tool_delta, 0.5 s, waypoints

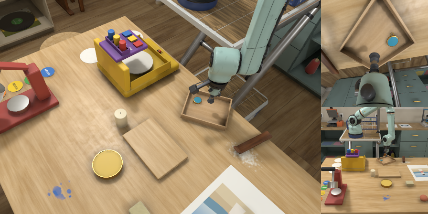R 223 739 587, 0 100 0, -63 0 78, 40. Camera 797, 4 80 60, 100 -5 0

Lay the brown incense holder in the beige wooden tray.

R478298505500500500500
